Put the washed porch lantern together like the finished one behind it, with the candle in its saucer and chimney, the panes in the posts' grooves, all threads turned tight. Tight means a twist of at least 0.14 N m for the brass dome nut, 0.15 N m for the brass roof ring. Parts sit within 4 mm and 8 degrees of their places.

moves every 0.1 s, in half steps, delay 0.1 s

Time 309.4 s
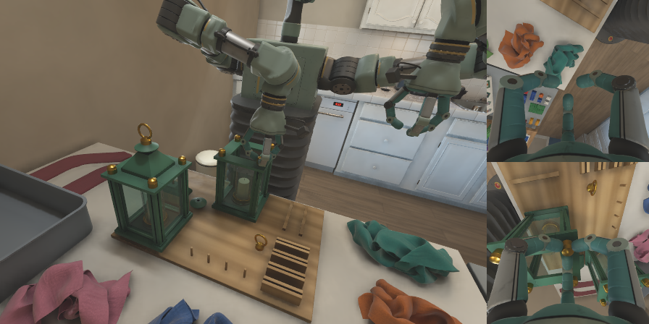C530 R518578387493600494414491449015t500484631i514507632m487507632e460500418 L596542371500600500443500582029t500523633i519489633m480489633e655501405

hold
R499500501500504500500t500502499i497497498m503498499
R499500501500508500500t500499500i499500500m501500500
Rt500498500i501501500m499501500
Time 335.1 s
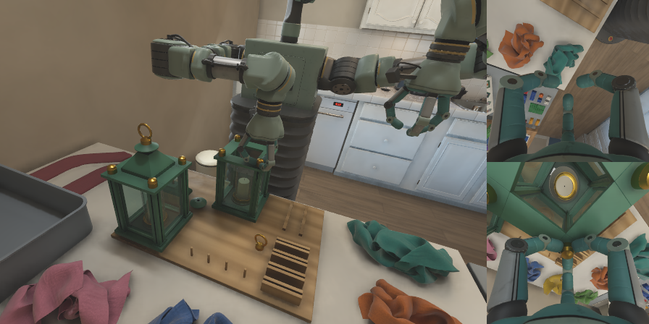C530 R519581387500600500595500470015t500484631i514507632m487507632e454523415 L596542371500600500443500582029t500523633i519489633m480489633e655501405

R497496503500542500500
hold
hold
R497496503500500500500
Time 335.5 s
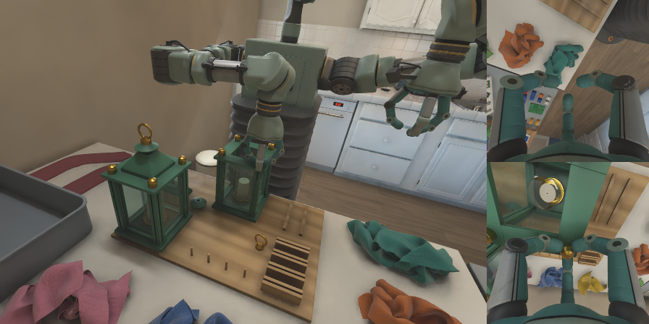C530 R518581387500600500577500437015t500484631i514507632m486507632e454526415 L596542371500600500443500582029t500523633i519489633m480489633e655501405

Rt500503498i494498496m504496497
R497496503500504500500t500501499i498499499m501499499
R497496503500506500500t500499500i501500500m499500500
R499496504500502500500t500498500i502501500m498501500
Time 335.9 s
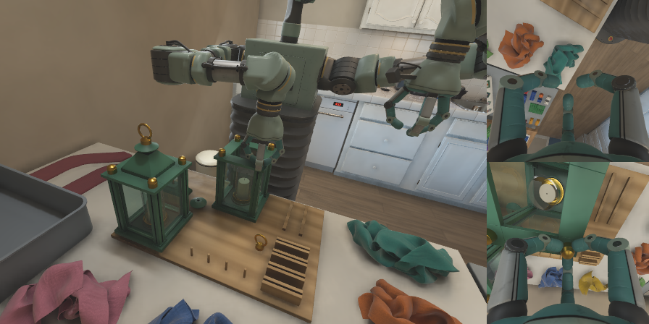C530 R518581387500600500576500435017t500483632i514507632m486508632e454526415 L596542371500600500443500582029t500523633i519489633m480489633e655501405

R499496504500488500500t500497500i502502500m498501500
R500498503500448500500
R500498503500406500500t500499500
R500498503500380500500i501501500m498501500
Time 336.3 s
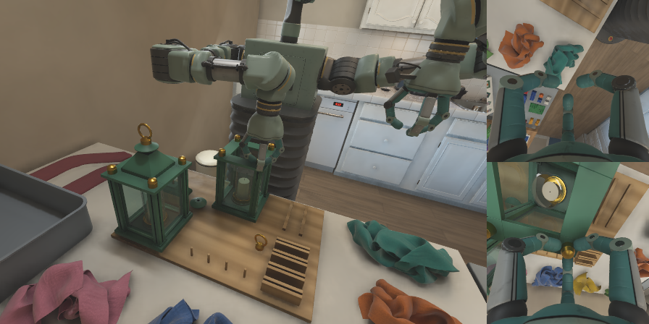C530 R518581387500600500586500449022t500480632i517509632m484509632e454525415 L596542371500600500443500582029t500523633i519489633m480489633e655501405

R499496504500372500500t500500501
R499498504500370500500t500499501
R497498503500368500500
R497498503500368500500
